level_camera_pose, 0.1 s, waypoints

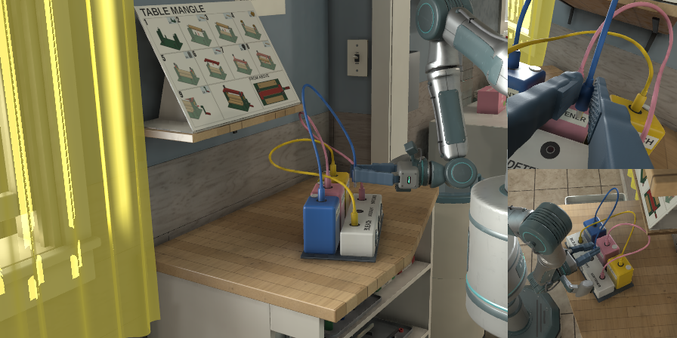R 233 436 1614, -99 -2 13, 13 -3 99, 13. Base. Camera 596, -1 25 97, 100 4 0
R558609654401498513513497599013 B500500500

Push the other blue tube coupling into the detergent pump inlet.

R559620649400501499499500600000
